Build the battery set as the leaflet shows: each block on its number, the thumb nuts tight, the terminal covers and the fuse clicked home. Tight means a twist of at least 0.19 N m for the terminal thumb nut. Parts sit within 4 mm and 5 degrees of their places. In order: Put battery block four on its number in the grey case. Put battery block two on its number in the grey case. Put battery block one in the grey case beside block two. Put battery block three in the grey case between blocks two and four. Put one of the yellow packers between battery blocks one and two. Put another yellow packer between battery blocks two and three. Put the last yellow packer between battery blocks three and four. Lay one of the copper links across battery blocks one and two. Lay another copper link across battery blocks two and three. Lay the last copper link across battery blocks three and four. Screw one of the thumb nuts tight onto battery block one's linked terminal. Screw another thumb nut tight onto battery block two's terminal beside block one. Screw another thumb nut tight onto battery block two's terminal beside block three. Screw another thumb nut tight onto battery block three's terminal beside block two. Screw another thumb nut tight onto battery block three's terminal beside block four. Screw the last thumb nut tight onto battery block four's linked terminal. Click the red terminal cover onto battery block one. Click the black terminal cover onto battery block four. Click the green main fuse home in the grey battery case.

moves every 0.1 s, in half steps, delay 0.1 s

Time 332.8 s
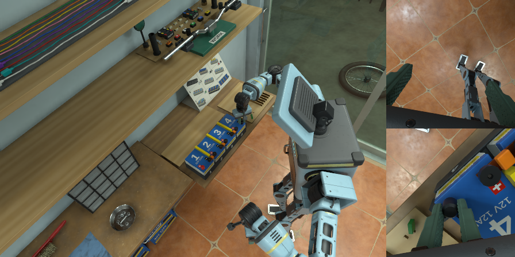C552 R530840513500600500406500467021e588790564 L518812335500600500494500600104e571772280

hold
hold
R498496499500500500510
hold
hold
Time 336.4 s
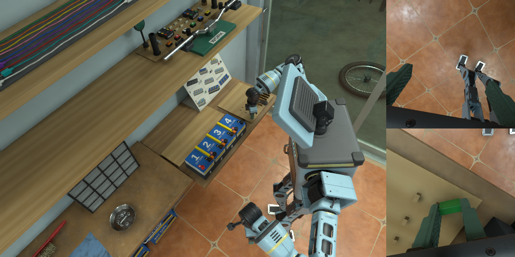C552 R551862541500600500506500400028e616777568 L518812335500600500494500600104e572772280

R500456500
R502450501
R500456500
R500472500
hold
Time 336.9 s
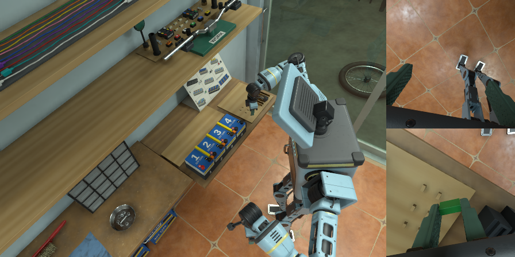C552 R551851541500600500506500400028e619774568 L518812335500600500494500600104e572772280

hold
hold
R489488491500486500500
R477478478500470500500
R463478463499452502500
R450484452499436502500
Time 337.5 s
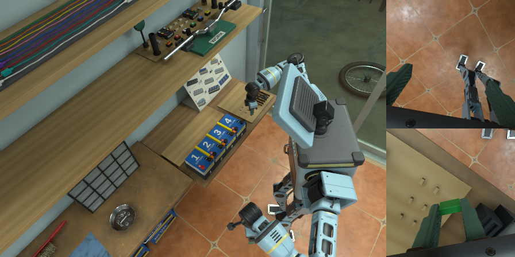C552 R549848539500600500517500401028e617775568 L518812335500600500494500600104e572772280

R446490448502428501500
R446496448502430501500e426536496
R457500457499444502500e442524494
R469500470499460502500
R486500486499480502500
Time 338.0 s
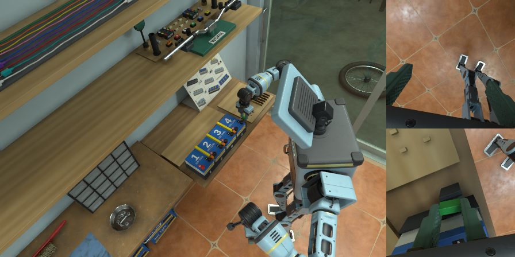C552 R535846526500600500570500428028e600785567 L518813335500600500494500600104e571772280

R496500494500494500500
R501500498
hold
R500502500
R500512500
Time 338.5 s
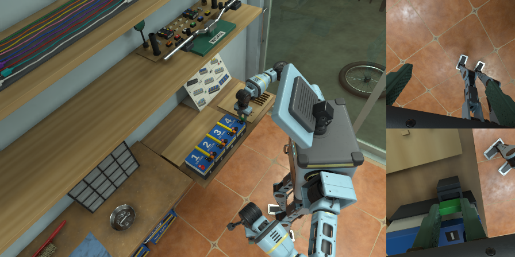C552 R533846524500600500576500435028e597786566 L518812335500600500494500600104e571772280

R500524500
R500526500499500502500
R500524500
R500522500
R500520500
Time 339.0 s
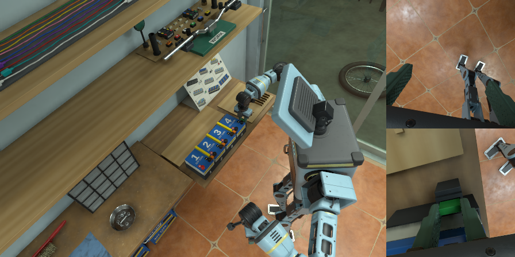C552 R533851524499600499576500435028e597787566 L518812335500600500494500600104e571772280

R499524502
R500528500
hold
R500524500498500499500
hold
hold
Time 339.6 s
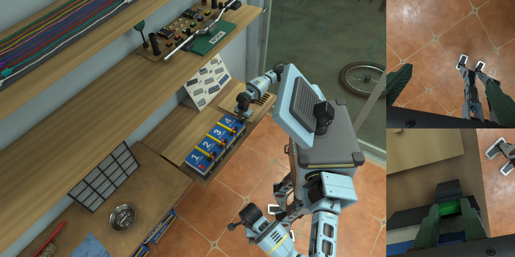C552 R533853524499600499576501435028e597788566 L518813334500600500494500600104e571772280

R500514500
R500506500
R500504500
R500504500498500499510
hold
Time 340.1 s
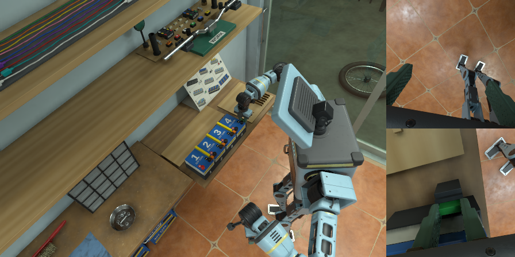C552 R533853524499600499576500435028e597788566 L518812335500600500494500600104e571772280

R500502500
hold
R500496500
R500480500
R499458502
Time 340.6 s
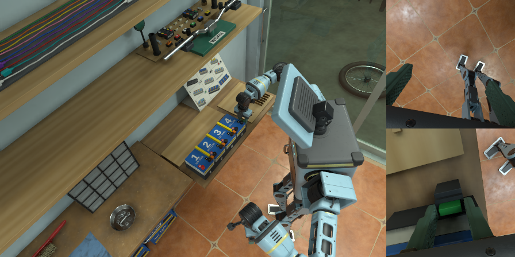C552 R533852524499600499576500435038e597788566 L518812335499600500494500600104e571772280

R499434502
R500416500
R501410498
R500414500
R500432500
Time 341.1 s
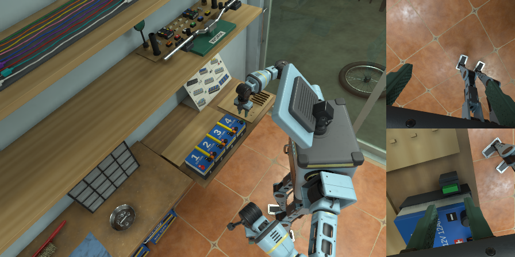C552 R533832524499600498576500435038e598784567 L518812335500600500494500600104e571772280

R500454500501498498500
R500476500
R500494500500500500500
hold
hold
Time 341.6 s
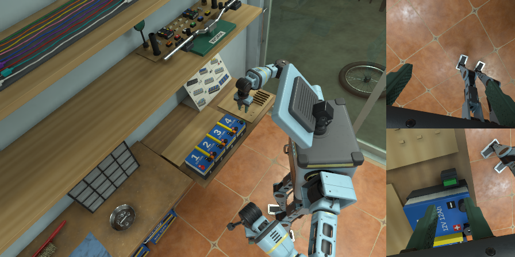C552 R533823524499600499576500435038e596782567 L518812335500600500494500600104e571772280

hold
hold
hold
hold
hold
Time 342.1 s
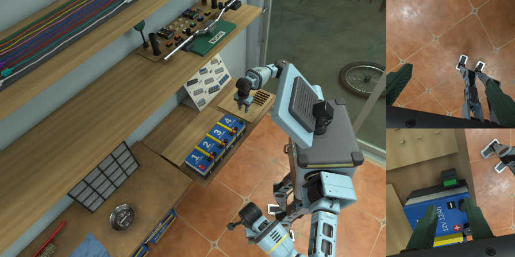C552 R533823524499600499576500435038e596782567 L518812335500600500494500600104e571772280

hold
hold
hold
hold
hold
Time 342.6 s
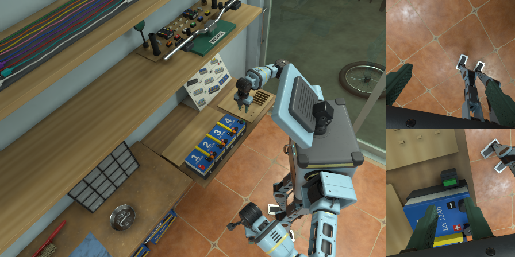C552 R533823524499600499576500435038e596782567 L518812335500600500494500600104e571772280

done
